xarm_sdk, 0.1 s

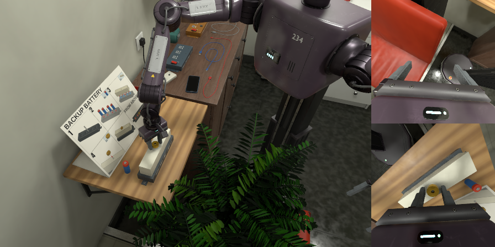R 513 -222 965, 0 0 -100, 99 10 0, 41. L 138 446 1060, 49 -28 -83, -47 -88 3, 110. Base. Camera 816 441 1879, -39 -55 -74, -82 57 1
right.set_servo_cartesian([513.0, -221.7, 964.9, 179.9, 0.0, 96.0])
right.set_gripper_position(315)
left.set_servo_cartesian([138.3, 446.1, 1059.5, 178.2, -34.3, -27.1])
left.set_gripper_position(850)
base.move(0.0, 0.0, 0.0)

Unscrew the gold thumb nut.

right.set_servo_cartesian([512.2, -221.8, 964.3, 179.9, 0.1, 75.5])
left.set_servo_cartesian([138.2, 446.2, 1059.6, 178.3, -34.3, -27.1])
base.move(-0.2, 0.1, 0.0)
